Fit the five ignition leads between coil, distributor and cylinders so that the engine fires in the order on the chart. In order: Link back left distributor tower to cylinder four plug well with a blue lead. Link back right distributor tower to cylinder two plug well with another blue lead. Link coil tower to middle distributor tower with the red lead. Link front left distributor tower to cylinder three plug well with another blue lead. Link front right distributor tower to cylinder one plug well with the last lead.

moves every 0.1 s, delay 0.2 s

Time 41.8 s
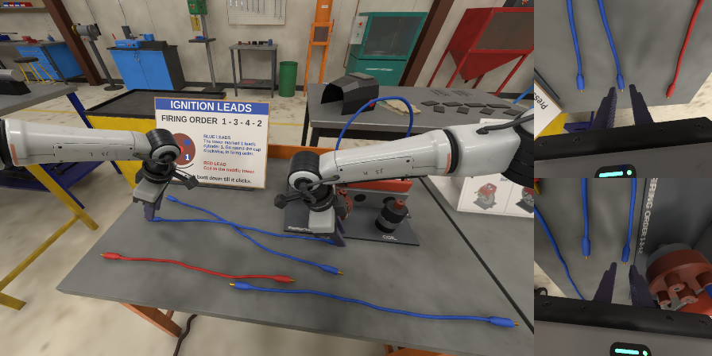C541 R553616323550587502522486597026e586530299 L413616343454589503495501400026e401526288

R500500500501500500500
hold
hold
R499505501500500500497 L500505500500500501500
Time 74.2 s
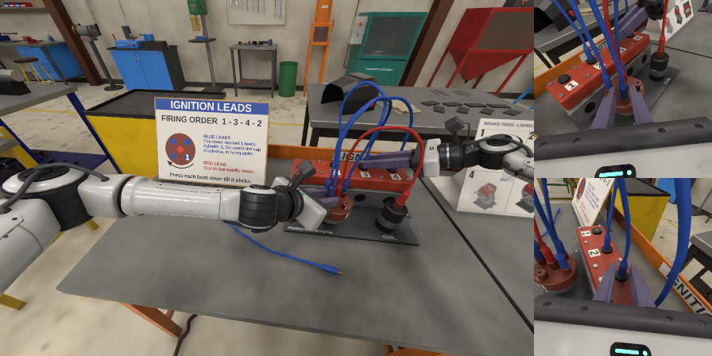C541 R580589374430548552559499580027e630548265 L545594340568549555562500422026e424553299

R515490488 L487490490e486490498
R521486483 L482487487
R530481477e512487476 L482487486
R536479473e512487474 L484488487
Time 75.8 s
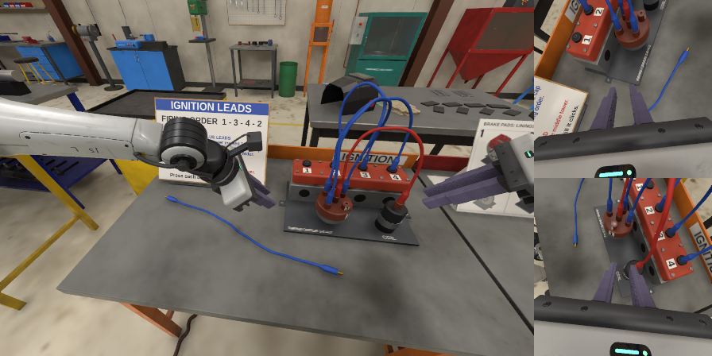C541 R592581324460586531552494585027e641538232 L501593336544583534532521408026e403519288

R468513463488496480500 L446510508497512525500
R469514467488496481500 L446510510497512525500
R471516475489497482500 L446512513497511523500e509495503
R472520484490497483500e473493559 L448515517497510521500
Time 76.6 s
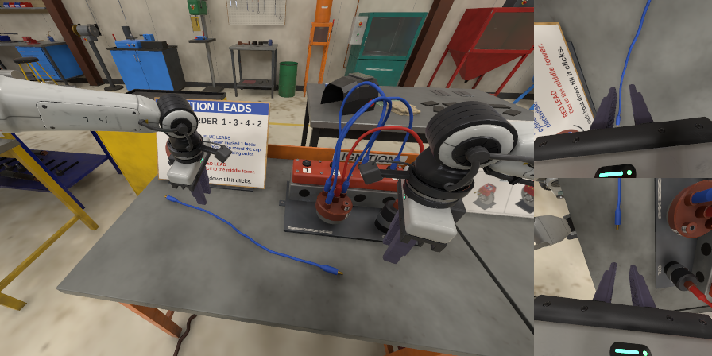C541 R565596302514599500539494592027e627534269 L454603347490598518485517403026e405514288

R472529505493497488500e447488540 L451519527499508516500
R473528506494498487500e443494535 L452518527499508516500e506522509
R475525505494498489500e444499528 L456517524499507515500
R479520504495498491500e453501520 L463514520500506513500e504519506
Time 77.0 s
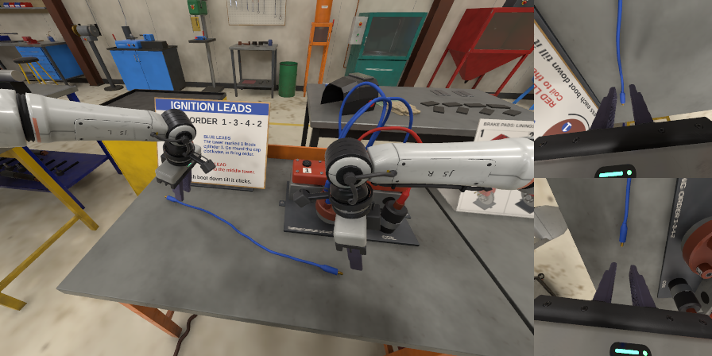C541 R553609304534593490535497593027e605533290 L432611359468593518470508405026e409519292

R485514503497498494500e467505512 L475509514500504509500e502517504
R491510502498499496500 L484506509500502505500e500513502
R496505500 L493503505e500506501
L498501502501501501500
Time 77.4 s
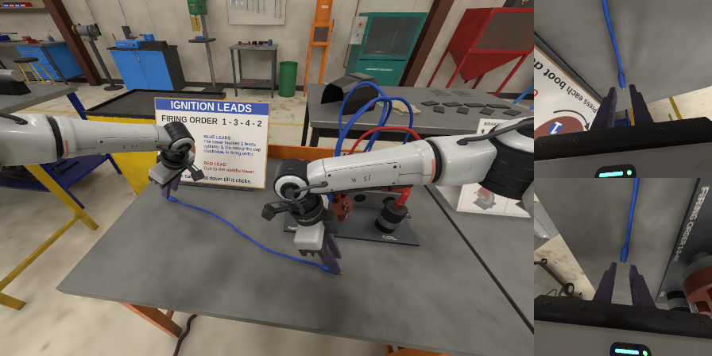C541 R545617305547587484533500594027e584534300 L417617366455587519462500407026e410528295

hold
hold
R499503501 L501504499
R499507501 L501508499
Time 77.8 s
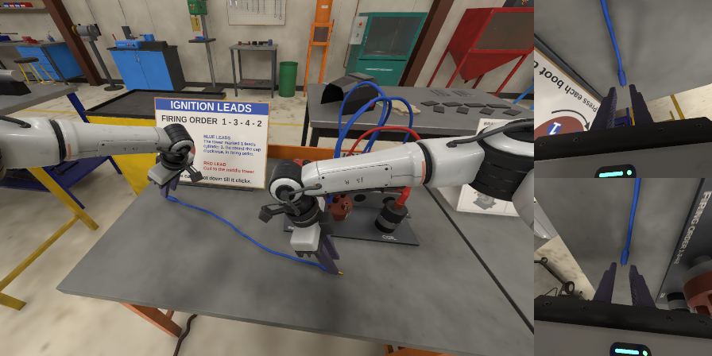C541 R544617305548586484533500594027e581535300 L416617367454587520461500408026e410530295

R500512501 L501513499
R500515501 L501515499
R500514500 L501515499
R500511500 L501512500
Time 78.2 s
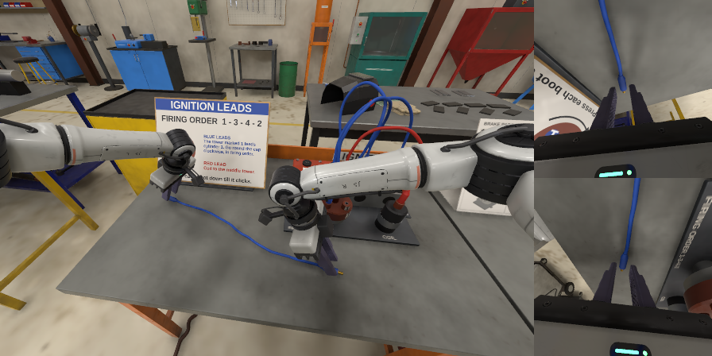C541 R544621306548586484533500594027e581537301 L416621366454587520461500408026e411531295

R500507500500500501500 L501508500
R500504500 L500504500
R500502500
hold
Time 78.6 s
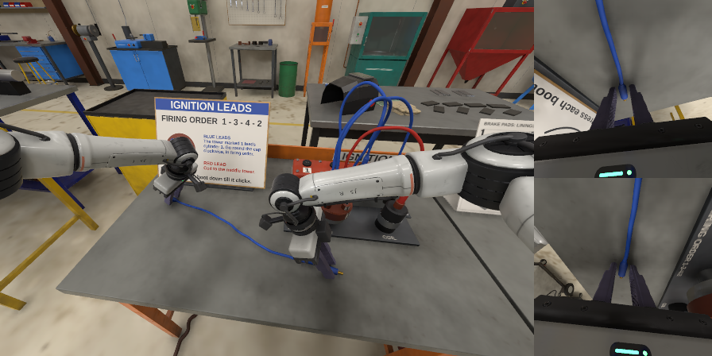C541 R544625305547587483533500594027e580540301 L417626366454587520461500408026e412534296

R500501500500500500474 L500501500500500500474
hold
hold
hold
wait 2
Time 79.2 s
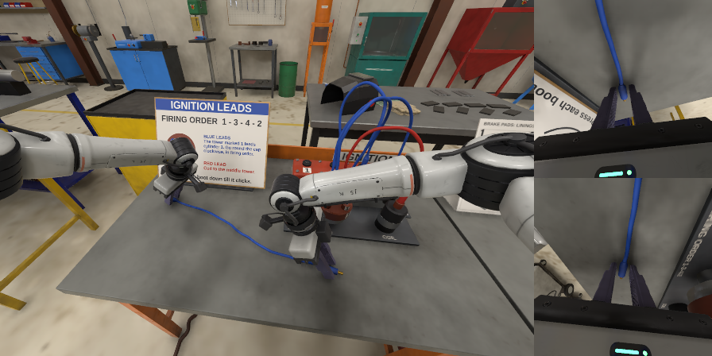C541 R544626306547587484533500594026e580540301 L417626366454586520461500408015e411535296

hold
hold
R500496500501500503500 L500496501499500497500
R500489500502500506500 L501489501497500494500
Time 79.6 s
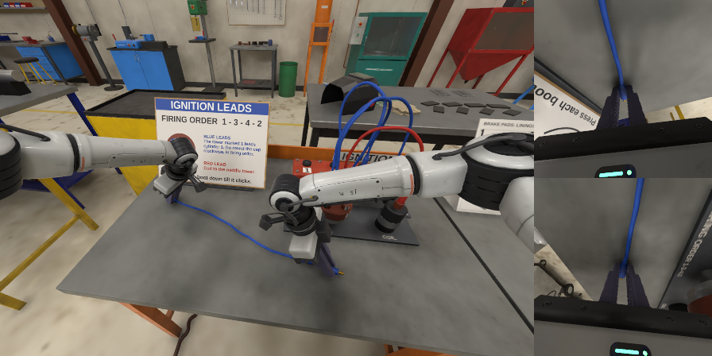C541 R544626306547587484533500594015e580540301 L417626366454586520461500408014e412535296

R500478500504500511500 L503477500495499488500
R501470499506501517500 L506468498493498483500
R502462497507502521500 L511461495492496479500
R503458495508502523500 L517457493491495476500
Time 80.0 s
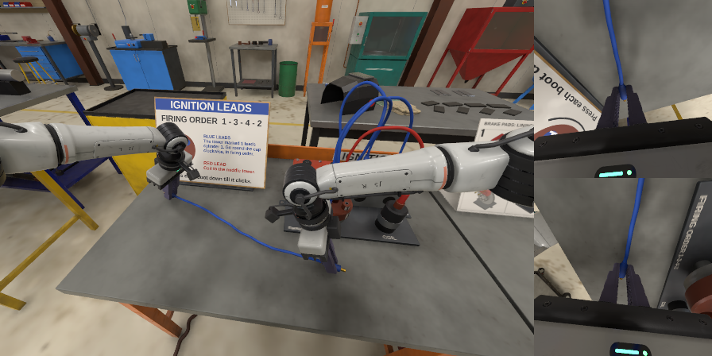C541 R544621305538591487533500594015e588536298 L417621366463591516461500408014e408532294

R504458492509503524500 L524457490491493475500
R506461490509503524500 L532459487492490476500
R508465487509504523500 L540463484493488476500
R510469487509505522500 L545467484495486477500
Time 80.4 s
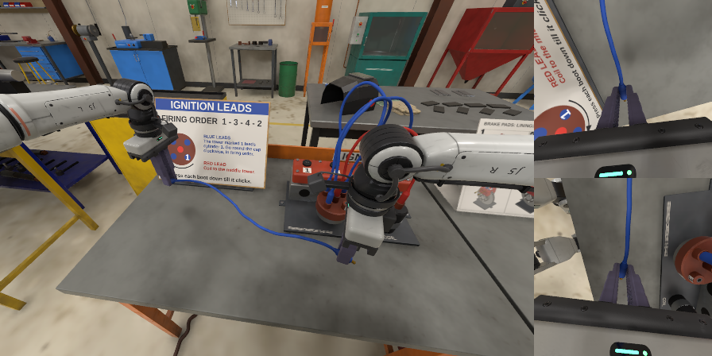C541 R546601303500600501537499593015e614530283 L427600363501600501471501404014e403528291

R512472489508506520500 L551472486497483478500e484497488
R514475493508507519500 L557475490498482478500e486498490
R516479500509507517500 L561479495499481479500
R517483506509507516500 L564482501501480480500
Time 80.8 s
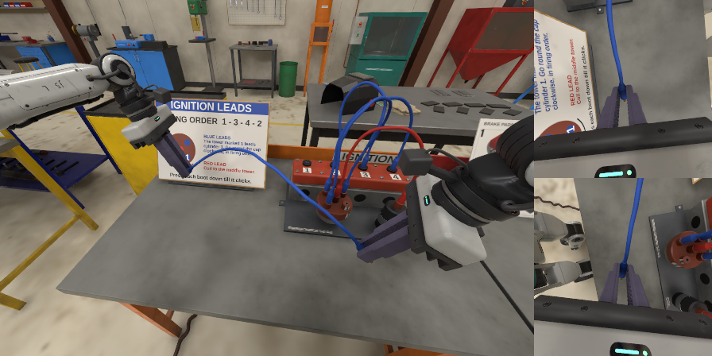C541 R550587298468593517544499590015e635533254 L448586356535594500495502400014e398526287

R519486512509507515500 L567485507503479481500
R520488517509508515500 L568488510504479482500
R521490521509508514500 L568490514505480483500e508498506
R521492524509507513500e496509470 L567492517506480485500
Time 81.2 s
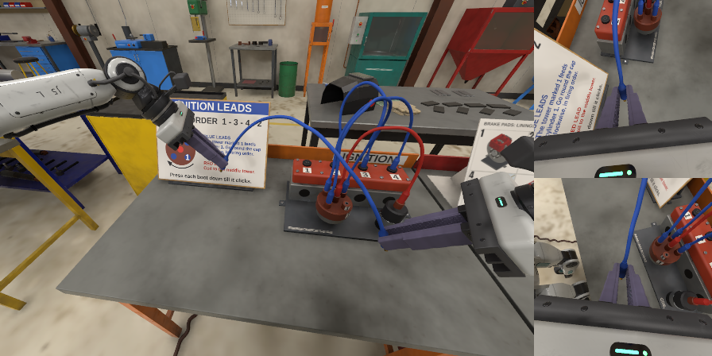C541 R558579301449579534554499584015e641539226 L477578358558580516526501403014e395527285

R521493528509506512500 L567494520508482486500
R521495530509506511500 L565496520508484486500
R517499530508505509500 L557497518507488488500
R510501530507504508500 L548498515507492491500
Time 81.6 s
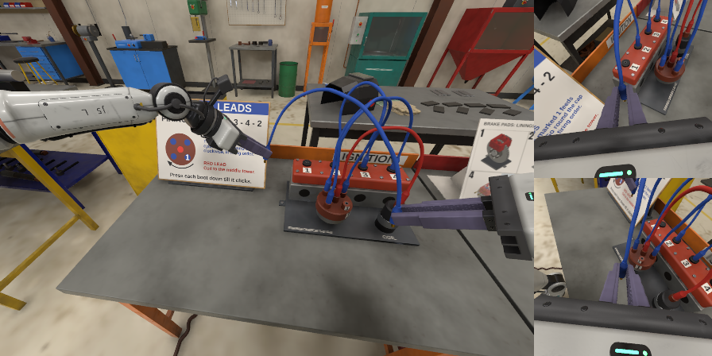C541 R567576313439563549562500578015e640542213 L506575366566563541552500415014e402525289

R498505529505503506500 L536500513506495494500e535486510
R487510528504502503500 L526503511504497496500e525498508
R479515527502501501500 L520509511e521507508
R475518525 L517513513
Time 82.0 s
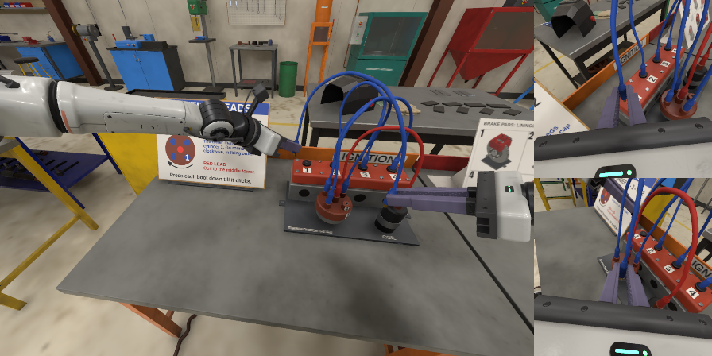C541 R569577326435551557566500575015e641542216 L525574372568551553562500421014e418518295

R477518521 L517515514
R481515515 L517515514
R487511510 L513510511
R492507506 L508506507
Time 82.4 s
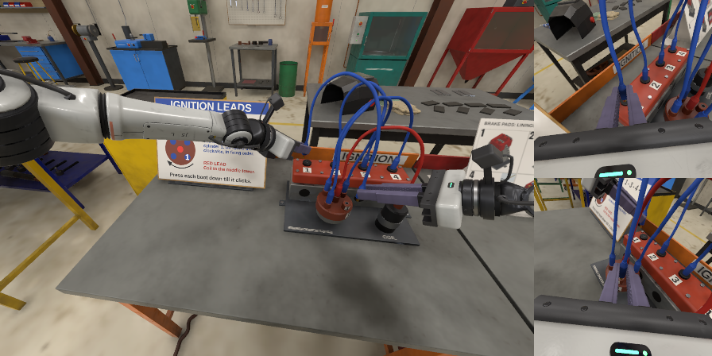C541 R559585336435550558566500575015e641540232 L533580377568550554562500422014e428522299

R496503503
hold
L500500500
hold
